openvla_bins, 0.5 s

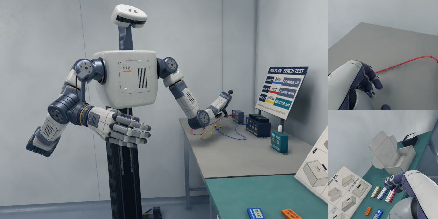R -65 41 630, 91 21 36, 33 18 -93, 96, tips 15 -12 123, 21 106 124, 4 106 125, -13 107 122, -28 104 102. L 432 60 1692, 47 75 45, 66 4 -75, 16, tips 17 -25 107, 17 -68 107, 7 -43 74, -10 -40 66, -21 -39 60. Base. Camera 442, -4 -98 -18

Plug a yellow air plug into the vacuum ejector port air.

128 128 128 128 128 128 255 128 128 128 128 128 128 128 128 128 128 128 128 128 128 128 113 164 107 102 82 155 42 128 128 128 128 128 128 128 128 128 128 128 128 128 128 128 128 128 128
